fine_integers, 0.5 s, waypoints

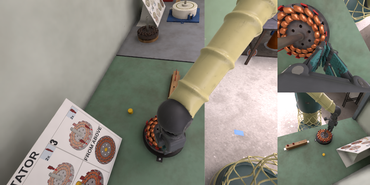R 572 261 76, 0 -1 -100, -83 56 0, 2. Camera 499 455 640, 45 -47 -76, -79 -61 -9
57241,26055,7607,14762,-27655,141,211

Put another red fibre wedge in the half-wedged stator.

57254,26046,7289,14757,-27652,134,1610
